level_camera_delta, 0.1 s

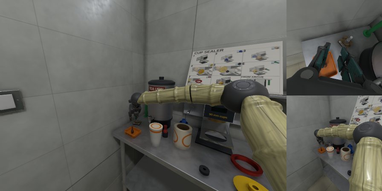R -85 344 738, -20 80 56, 94 0 34, 34. Base. Camera 477, 0 22 98, 100 0 0

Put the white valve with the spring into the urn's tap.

R508487551501503501500 B500500500
